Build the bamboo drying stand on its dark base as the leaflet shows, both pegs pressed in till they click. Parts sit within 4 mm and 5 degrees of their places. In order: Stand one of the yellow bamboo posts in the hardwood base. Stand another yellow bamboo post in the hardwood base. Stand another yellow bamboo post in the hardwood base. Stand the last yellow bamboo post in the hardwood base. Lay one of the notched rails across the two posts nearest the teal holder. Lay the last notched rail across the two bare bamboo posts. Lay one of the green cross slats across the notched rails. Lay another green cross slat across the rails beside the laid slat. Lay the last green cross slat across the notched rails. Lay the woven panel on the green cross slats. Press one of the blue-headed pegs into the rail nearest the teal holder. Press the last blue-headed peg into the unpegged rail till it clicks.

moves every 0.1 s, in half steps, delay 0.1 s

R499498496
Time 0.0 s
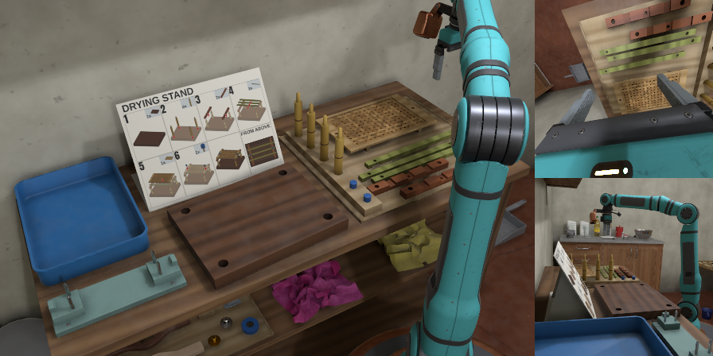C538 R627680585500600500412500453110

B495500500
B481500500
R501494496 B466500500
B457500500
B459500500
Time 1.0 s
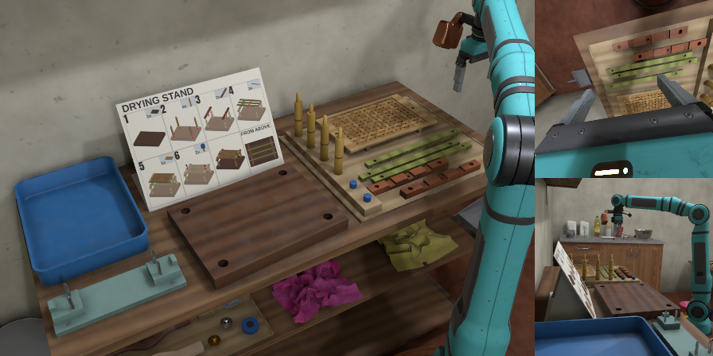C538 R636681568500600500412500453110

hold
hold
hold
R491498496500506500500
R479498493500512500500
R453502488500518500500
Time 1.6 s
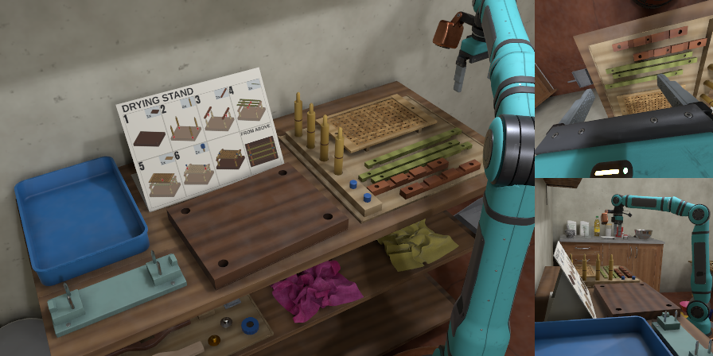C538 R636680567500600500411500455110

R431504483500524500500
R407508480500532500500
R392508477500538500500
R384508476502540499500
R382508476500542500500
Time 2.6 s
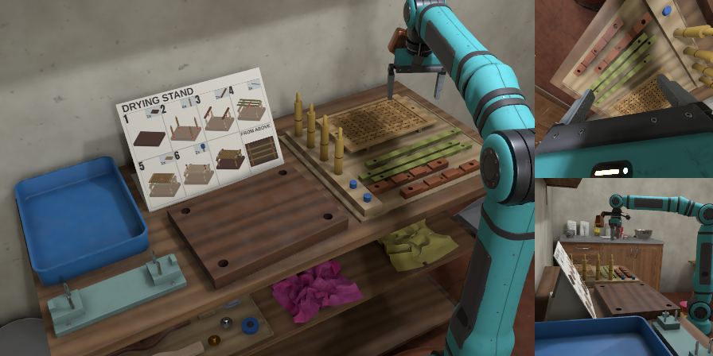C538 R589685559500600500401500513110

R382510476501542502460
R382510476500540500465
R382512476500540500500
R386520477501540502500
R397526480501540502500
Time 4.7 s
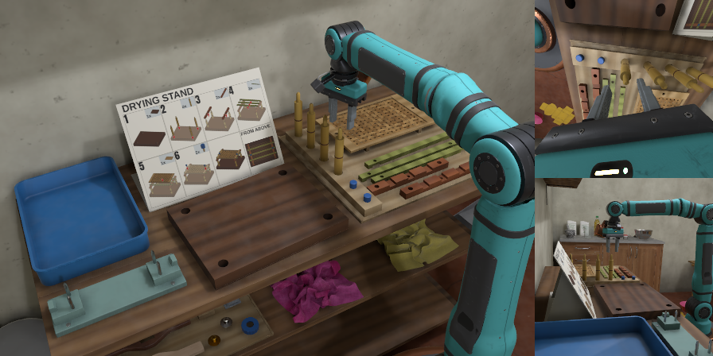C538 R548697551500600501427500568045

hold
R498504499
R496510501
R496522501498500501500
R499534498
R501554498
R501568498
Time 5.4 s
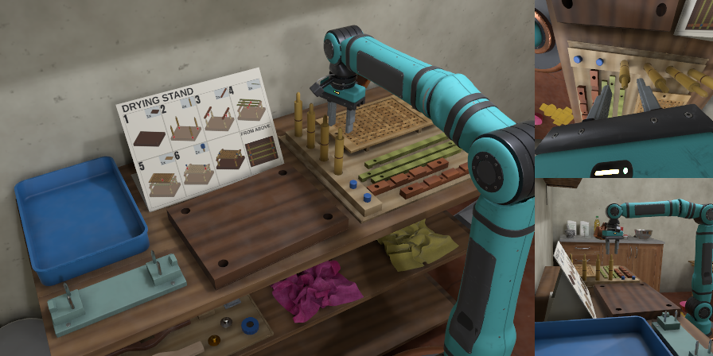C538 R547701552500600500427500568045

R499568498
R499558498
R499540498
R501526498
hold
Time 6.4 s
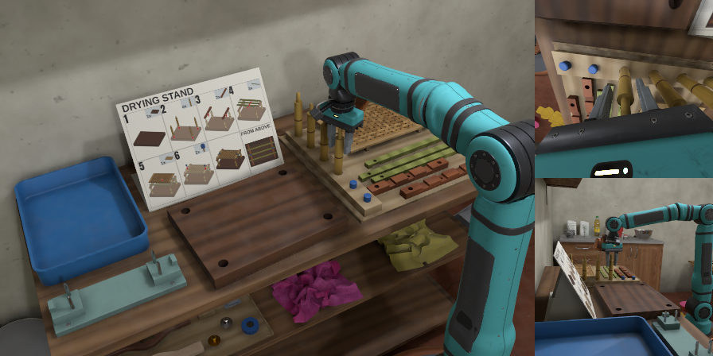C538 R547717552500600500427500568024

R501498498
hold
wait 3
R501488498
R501474498
R501452498
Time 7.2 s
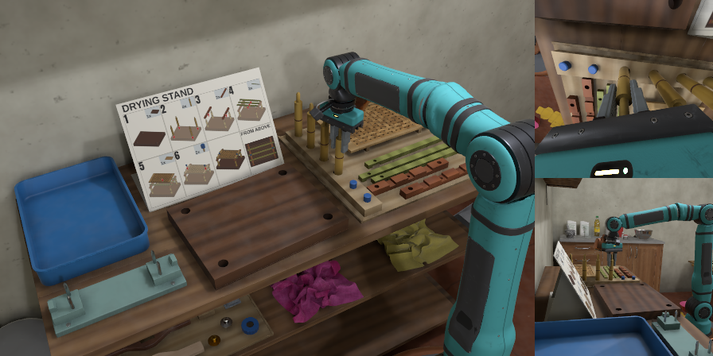C538 R547717552500600500427500568023

R499436496
R490434486
R478442473
R457458449
R437472428
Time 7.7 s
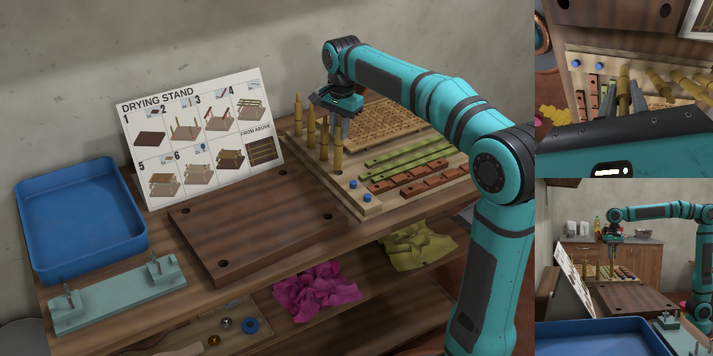C538 R545704549500600500427500568023

R424486413
R419494406
R416496405
R414498403
R414500403
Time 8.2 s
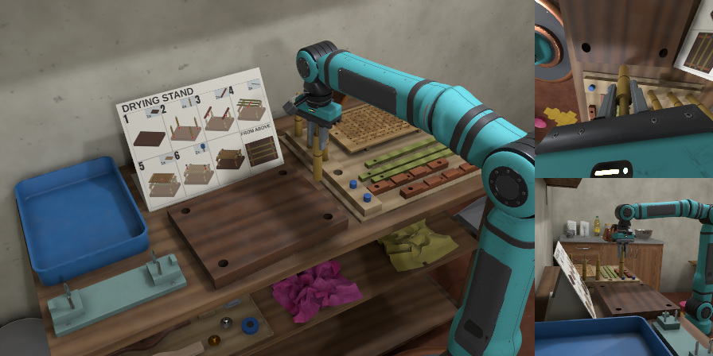C538 R526701529501600500427500568023

R416500403
R416498403
R416500403
R416500403
R416500403
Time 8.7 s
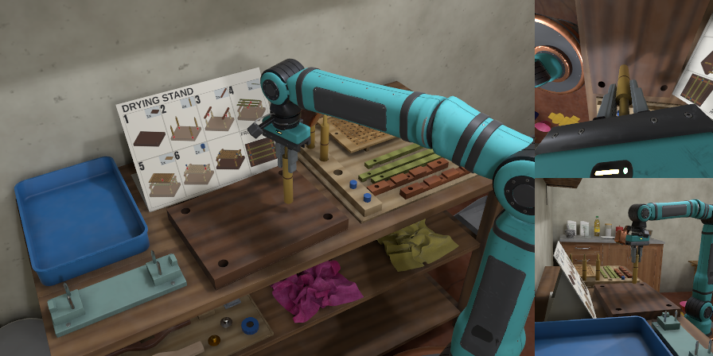C538 R506702506501600501427500568023

R416500403
R416500403
R416500403
R416500405
R419500408
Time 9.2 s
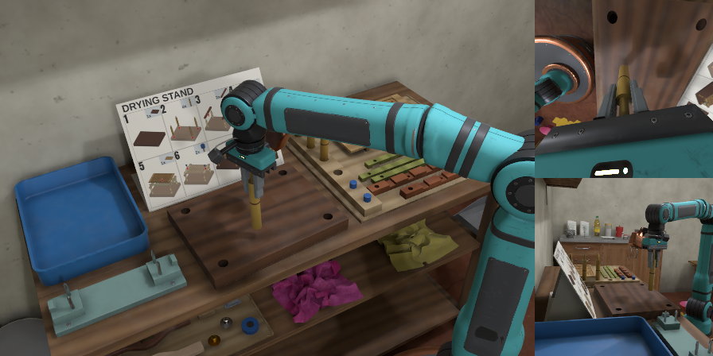C538 R486702484501600501427500568023

R424502413
R439508427
R454514446
R475520469
R490520486
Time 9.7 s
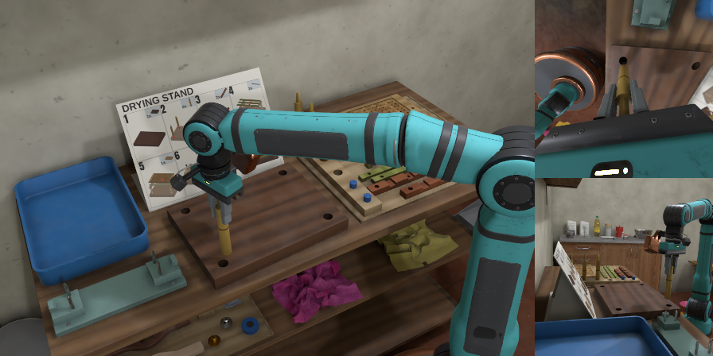C538 R471704467500600500427500568023

R499514498
hold
R502502499
hold
hold
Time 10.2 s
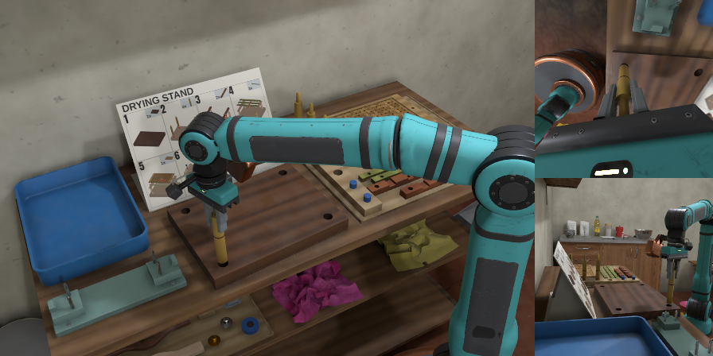C538 R470707466500600500427500568023

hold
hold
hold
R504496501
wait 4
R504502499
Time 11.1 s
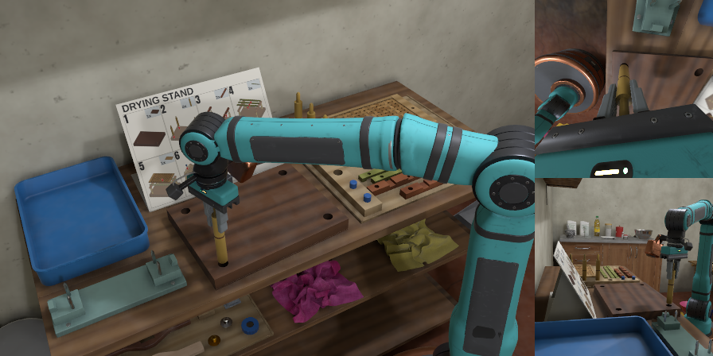C538 R470707467500600500427500568023

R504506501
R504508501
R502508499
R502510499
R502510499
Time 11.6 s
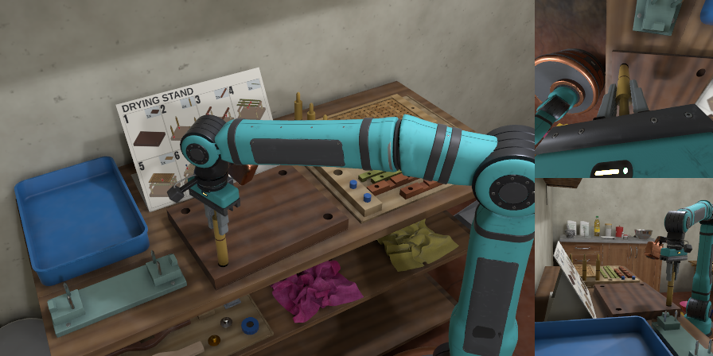C538 R470710467500600500427500568023

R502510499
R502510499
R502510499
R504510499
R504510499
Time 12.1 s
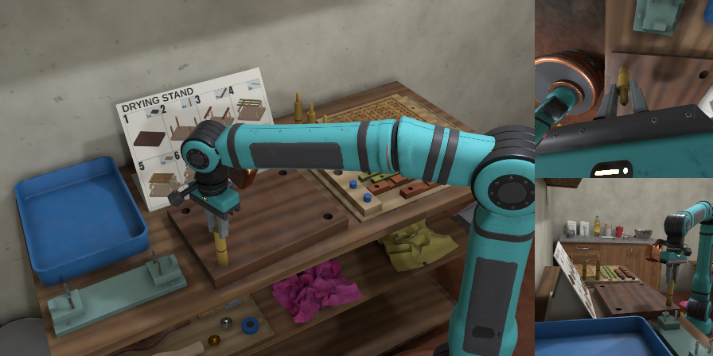C538 R470713467500600500427500568023

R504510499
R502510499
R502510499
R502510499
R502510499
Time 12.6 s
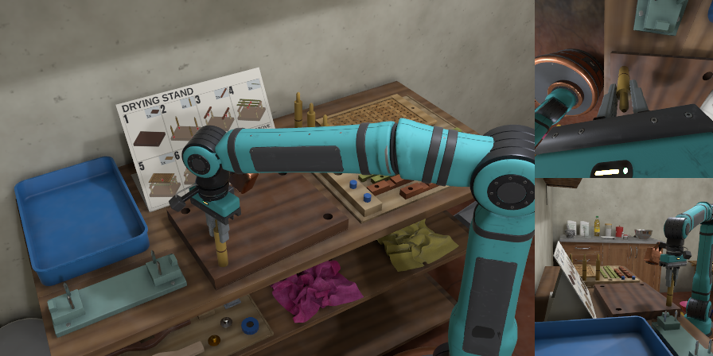C538 R470715467500600500427500568023

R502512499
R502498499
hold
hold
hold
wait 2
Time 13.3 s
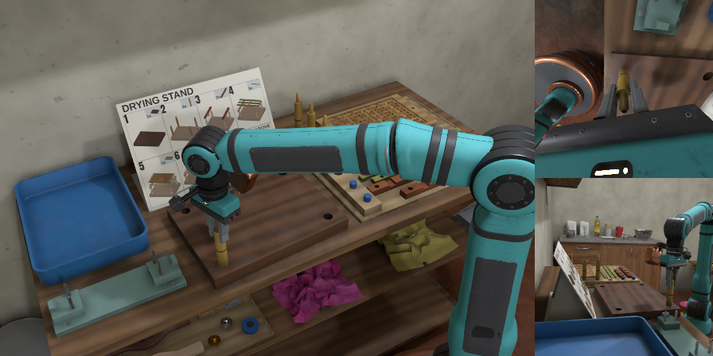C538 R470715467500600500427500568023

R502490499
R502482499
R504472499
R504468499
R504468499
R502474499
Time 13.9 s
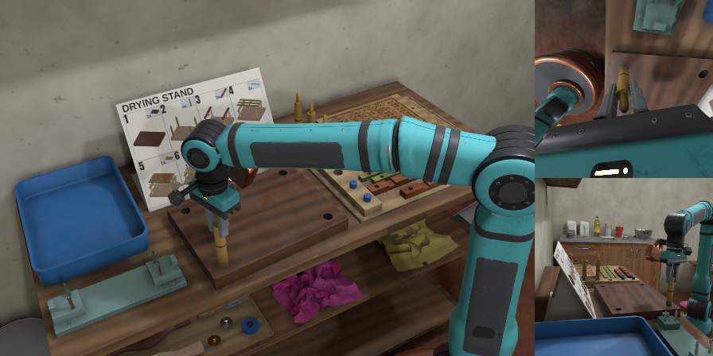C538 R471710467500600500427500568023

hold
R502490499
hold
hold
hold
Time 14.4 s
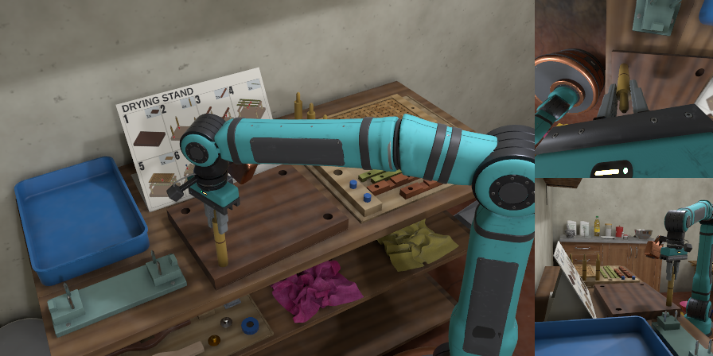C538 R470708467500600500427500568023

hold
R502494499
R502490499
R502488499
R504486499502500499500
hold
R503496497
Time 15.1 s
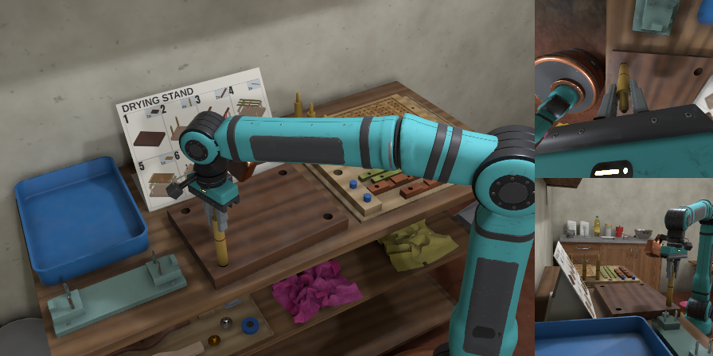C538 R471706467500600501427500568023

R502504499
R502508499
R502510499
R502510499
R504510499
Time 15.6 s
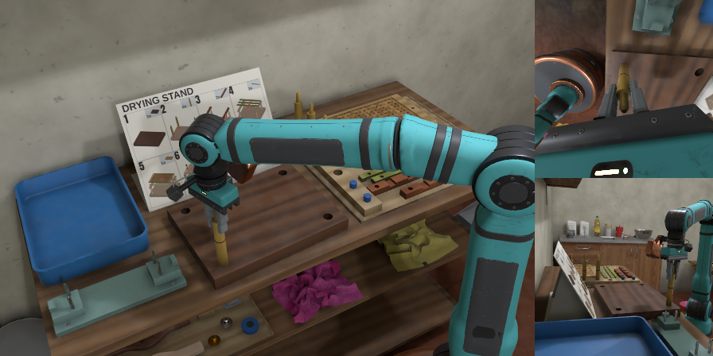C538 R470709467500600501427500568023

R502510499
R504510499
R502510499
R502510499
R502510499
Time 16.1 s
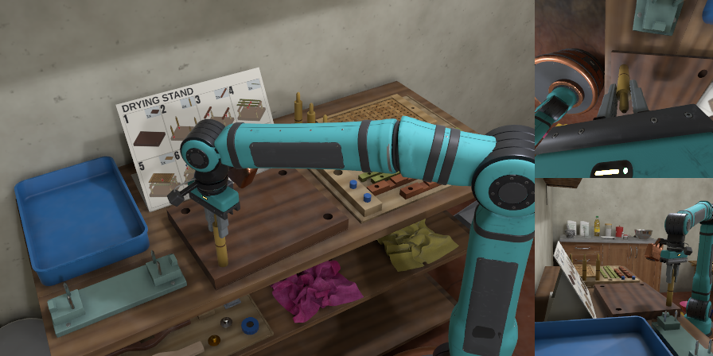C538 R470711467500600501427500568023

R504510499
R504510499
R504508499
R502506499
R502504499
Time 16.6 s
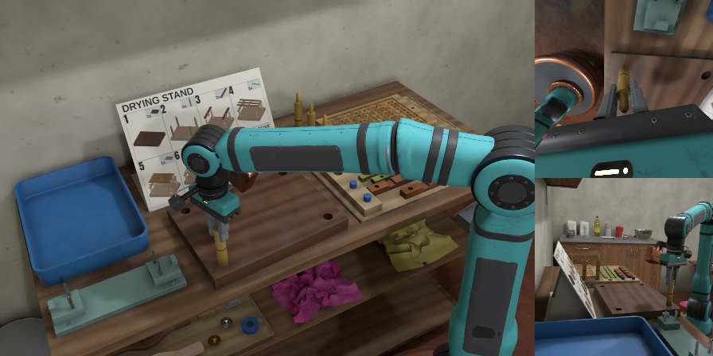C538 R470714467500600500427500568023

R502504499
hold
hold
hold
R504498499500500500523
hold
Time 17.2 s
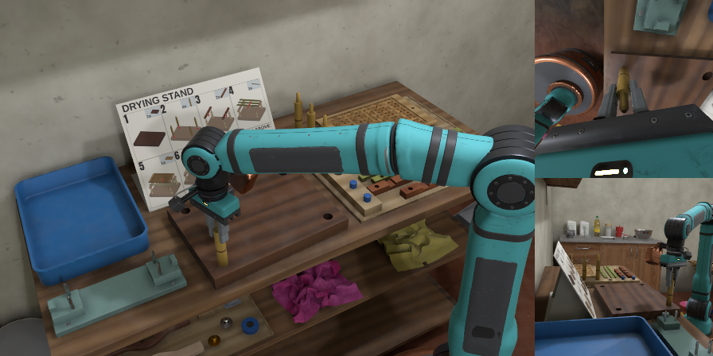C538 R470715467500600501427500568026

hold
R502498499
R502492499
R502482499
R502464499
R502442499
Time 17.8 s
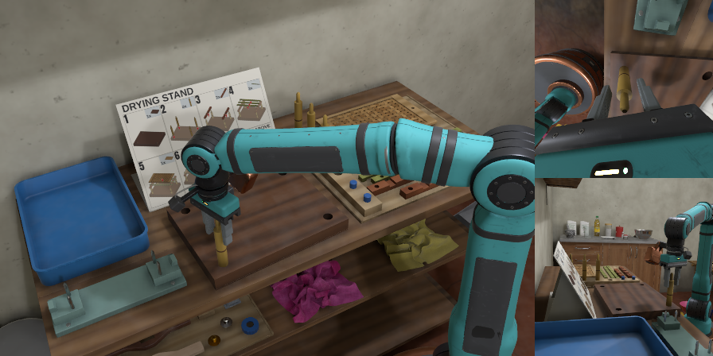C538 R470714467500600500427500568046

R502424499
R504412499
R508418506
R515430519
R530450542
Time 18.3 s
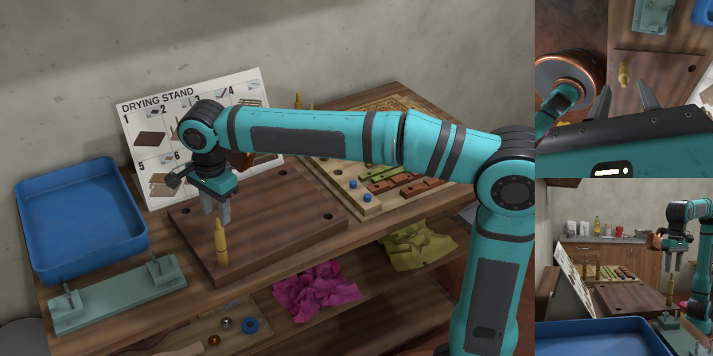C538 R471696467500600501427500568046

R547464566
R560478585
R568488598
R571494601
R571496603
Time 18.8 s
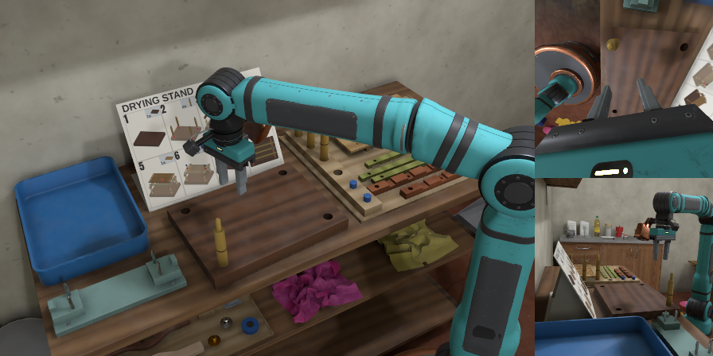C538 R483690485500600500427500568046

R571496603
R571496603
R573496602
R573496602
R572496605
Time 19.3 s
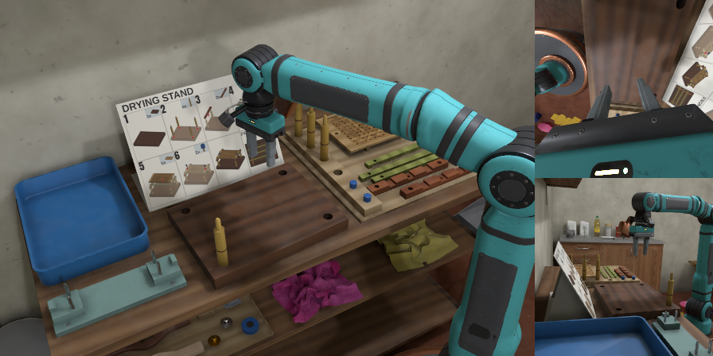C538 R499690509500600500427500568046

R572498605
R572498605
R571498603
R571496603
R570496603
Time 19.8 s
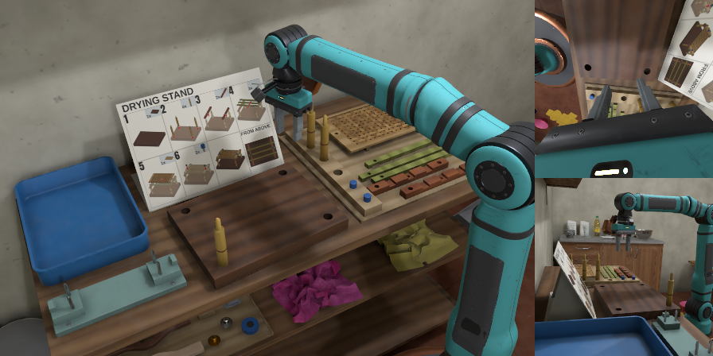C538 R515689534500600500427500568046

R570498603
R570498603
R569502601500500500500
R566508598
R558520584
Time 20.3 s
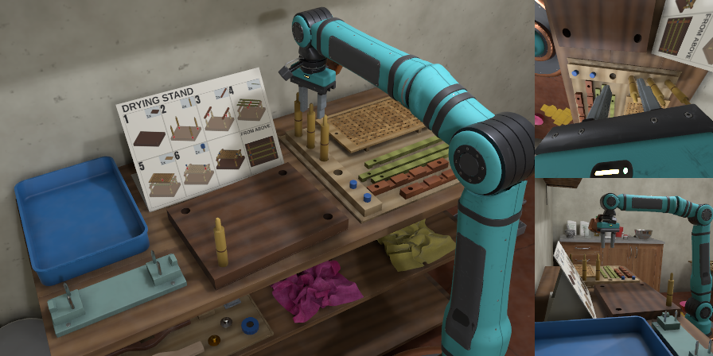C538 R532689558500600499427500568046

R543530561
R526534534
R511530516
R503520503
R500510500
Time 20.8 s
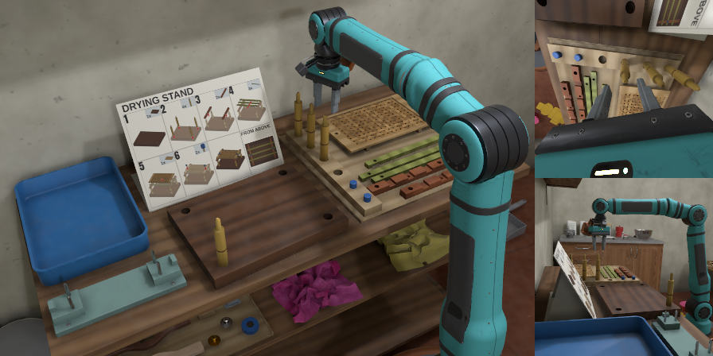C538 R539696568500600499427500568046

hold
R501500498
hold
hold
hold
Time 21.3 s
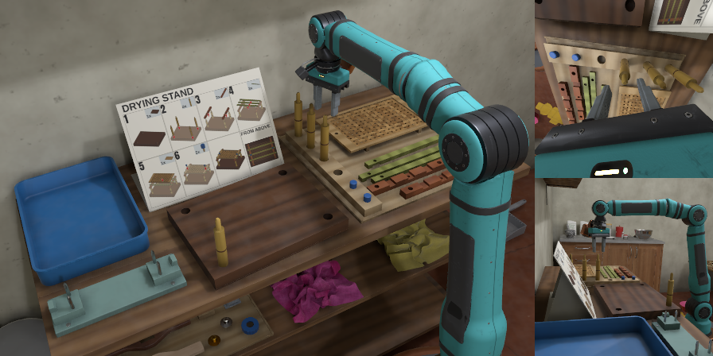C538 R539698569500600500427500568046

hold
R499498498
R497498497
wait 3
R499508498
R499522498
